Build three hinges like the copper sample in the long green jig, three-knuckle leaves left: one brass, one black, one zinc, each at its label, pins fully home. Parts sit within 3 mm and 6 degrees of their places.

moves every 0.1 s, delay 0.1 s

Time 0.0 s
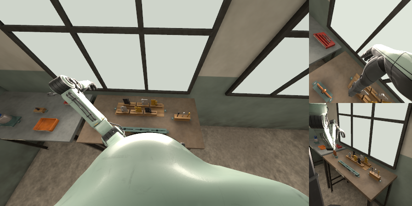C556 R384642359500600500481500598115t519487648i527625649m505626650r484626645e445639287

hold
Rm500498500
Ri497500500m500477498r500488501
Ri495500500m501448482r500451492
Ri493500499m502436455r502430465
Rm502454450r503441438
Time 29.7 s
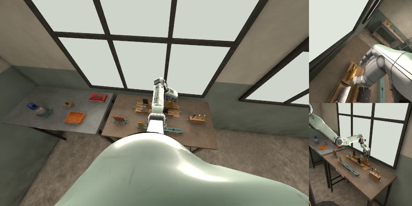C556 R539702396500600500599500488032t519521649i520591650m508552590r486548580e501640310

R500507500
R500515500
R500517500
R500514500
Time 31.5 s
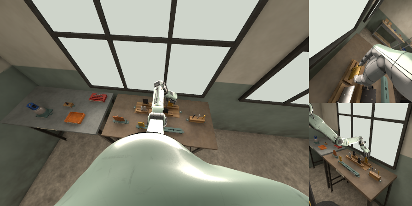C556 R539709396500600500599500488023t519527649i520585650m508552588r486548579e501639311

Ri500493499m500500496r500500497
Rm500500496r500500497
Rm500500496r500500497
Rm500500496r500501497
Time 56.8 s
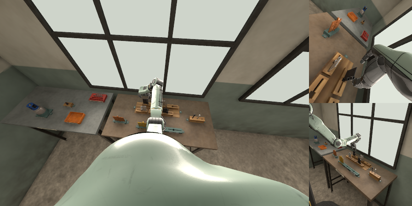C556 R475699402503599516401500516042t519514649i519599650m508552590r487548579e499644305

R500507503
hold
hold
hold
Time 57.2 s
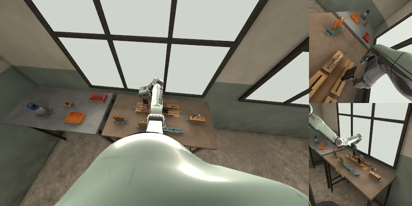C556 R475701403502599517401500512042t519514649i519599650m508552590r487548579e500640309

hold
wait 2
R500509500
R499518500500499499500
R499520500
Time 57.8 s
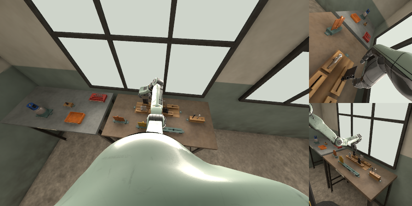C556 R475703403502598517401500512042t519514649i519599650m508552590r487548579e500640309

R500516501
R501509500
hold
R500500499
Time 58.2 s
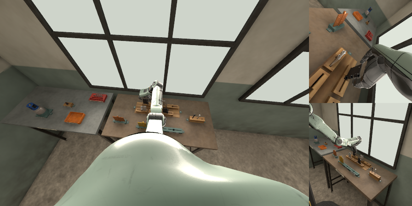C556 R475710403502599517401500511042t519514649i519599650m508552590r487548579e500639310

Rt500503500i500498500
Rt500506500i500495500
Rt500506500
Rt500505500i500495500
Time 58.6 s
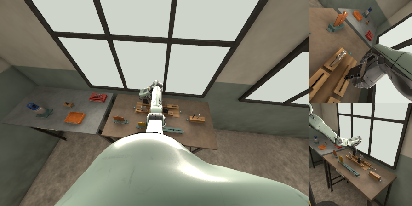C556 R475710403502598517401500511039t519516649i519597650m508552590r487548579e500640310

Rt500499500i500495500
Ri500495500
Rt500502500i500497500
Rt501509499i501495499m500500497r500501497
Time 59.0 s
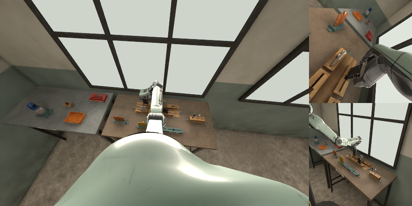C556 R475710403502598517401500511035t519517649i519592650m508552590r487548579e500640310

Rt501510499i501495499m500499496r500500496
Rt501510499i501493499
Rm500500496r500500497
Rm500500496r500500497
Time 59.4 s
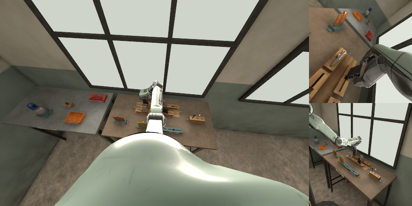C556 R475710403502598517401500511032t519520649i520592650m508552586r487548576e500640310

Rm500500496r500500497
R500498500m500500496r500501497
R500489500m500500496r500501497
R500478500
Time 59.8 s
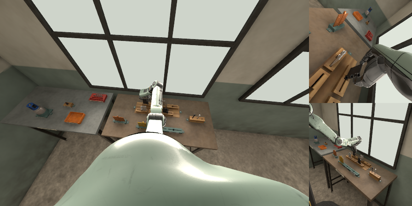C556 R475709403502598517401500511032t520520649i520592650m508552580r486549572e500640310

R500471499m500501497r500501497
R501466497
R503461494
R505459489t500508499m500501499r500502499
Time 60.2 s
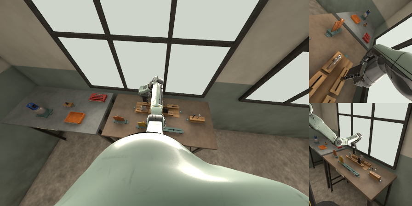C556 R475696402503598518401501511033t520520649i520592650m508553577r486550568e500641308

R507464483
R510471478
R512483473
R514494470
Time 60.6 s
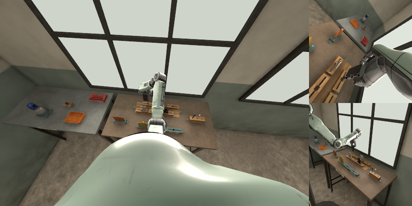C556 R479681394502598518401500511033t520520649i520592650m508554576r486552568e501645304

R514500470
R513501471
R512501471
R513500471
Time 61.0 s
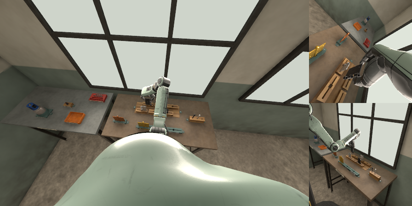C556 R485681381502598518401500511033t520520649i520592650m508554576r486552568e503651293

R514500469
R515502466
R518507460
R520514455
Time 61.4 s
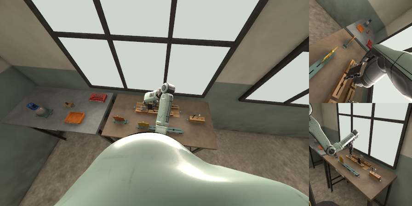C556 R491681366502598518401500511033t520520649i520592650m508554576r486552568e504657282

R520522454499501500500
R519527456
R515529461
R511529468
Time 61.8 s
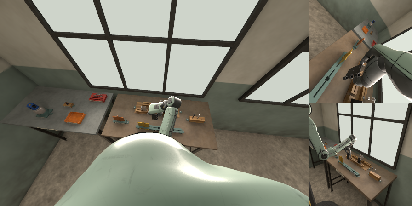C556 R500691347502598518401500512033t520520649i520592650m508554576r486552568e503663264

R507527476
R503524483
R501520490
R500515495
